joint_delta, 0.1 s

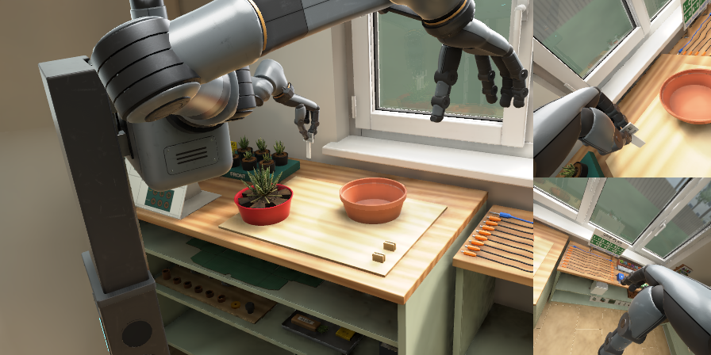R joints 87 146 -72 136 113 -60 12, 382 -448 1290, 0 0 -100, 100 0 0, 96, tips 17 -13 122, 29 106 123, 6 107 125, -18 107 121. L joints 15 84 -37 126 39 -54 67, 530 305 1019, -1 -6 -100, -99 -11 2, 0, tips 17 -37 123, 24 -52 125, 6 -51 124, -13 -42 56. Torso joints 772. Base. Camera -189 -998 1520, 37 84 -39, 89 -44 -10

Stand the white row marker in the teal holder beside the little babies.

R498501497502497504500500t500500500i500500500m500500500r500500500 L452601533474596623433500t502488496i499506498m500505498r500500500 T502 B500500500
